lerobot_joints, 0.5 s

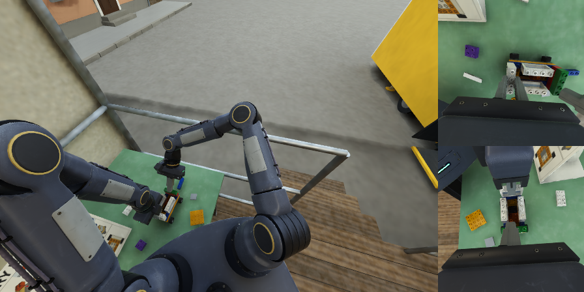R joints 0 70 37 85 -26 60 -97, 389 89 126, -46 34 -82, 60 80 0, 0. L joints -28 37 -23 136 -27 13 89, 305 161 106, 0 0 -100, 80 -60 0, 15. Torso joints 537. Base. Camera 44 -25 804, 58 -21 -79, -34 -94 0
{"right_j1.pos": 0.2, "right_j2.pos": 70.5, "right_j3.pos": 37.5, "right_j4.pos": 84.6, "right_j5.pos": -26.4, "right_j6.pos": 60.4, "right_j7.pos": -96.6, "right_grip.pos": 0, "left_j1.pos": -27.5, "left_j2.pos": 37.5, "left_j3.pos": -22.8, "left_j4.pos": 135.6, "left_j5.pos": -27.2, "left_j6.pos": 13.4, "left_j7.pos": 88.8, "left_grip.pos": 14, "t1.pos": 537.1, "forward.pos": 0.0, "left.pos": 0.0, "turn_left.pos": 0.0}

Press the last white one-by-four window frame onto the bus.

{"right_j1.pos": 0.5, "right_j2.pos": 71.1, "right_j3.pos": 37.1, "right_j4.pos": 84.8, "right_j5.pos": -26.8, "right_j6.pos": 59.6, "right_j7.pos": -96.8, "right_grip.pos": 0, "left_j1.pos": -27.3, "left_j2.pos": 37.6, "left_j3.pos": -23.4, "left_j4.pos": 136.7, "left_j5.pos": -27.7, "left_j6.pos": 10.6, "left_j7.pos": 88.7, "left_grip.pos": 0, "t1.pos": 537.1, "forward.pos": 0.1, "left.pos": 0.0, "turn_left.pos": 0.0}
